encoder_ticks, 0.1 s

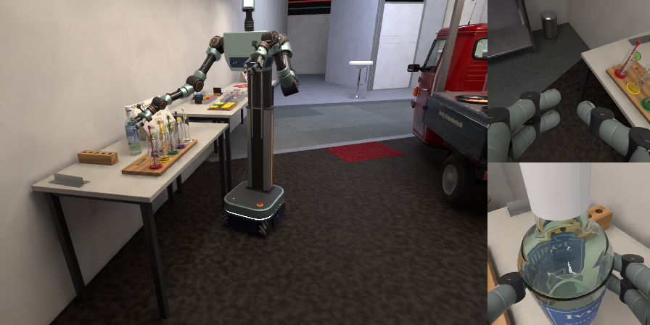R joints 32 16 46 -1 -20 107, 754 -454 967, 83 -26 -50, -30 -95 0, 63, tips 0 -41 145, 12 39 147, -12 39 147. L joints 31 23 126 33 -102 98, 583 259 1297, 75 -18 -64, -23 -97 0, 16, tips 0 17 145, 12 -16 147, -12 -16 147. Torso joints 867. Base. Camera 1959 962 1430, -81 -44 -38, -47 88 -2
2415,2232,2571,2034,1817,3270,63,0,-41,145,12,39,147,-12,39,147,2403,2314,3483,2423,884,3161,16,0,17,145,12,-16,147,-12,-16,147,867,0,0,2048

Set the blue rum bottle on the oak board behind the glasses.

2414,2232,2571,2035,1818,3270,48,0,-11,138,12,12,141,-12,11,141,2403,2314,3483,2424,884,3161,16,0,16,145,12,-15,146,-12,-15,147,867,0,0,2048
